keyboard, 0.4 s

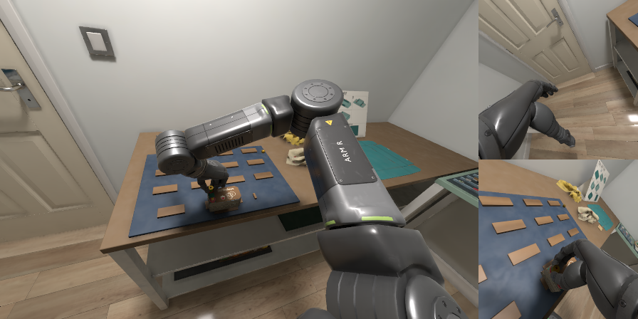R -52 398 352, -1 100 0, 69 1 72, 10, tips 15 35 124, 24 60 125, 6 59 125, -10 43 56, -22 42 51. L -555 183 -103, 0 100 0, 61 0 -80, 96, tips 15 12 123, 21 -106 124, 4 -106 125, -13 -107 122, -28 -104 102. Base. Head -38 30. Camera 472, 6 61 79, 99 -11 0

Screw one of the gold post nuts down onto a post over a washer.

R> a1 r1 e19 x10
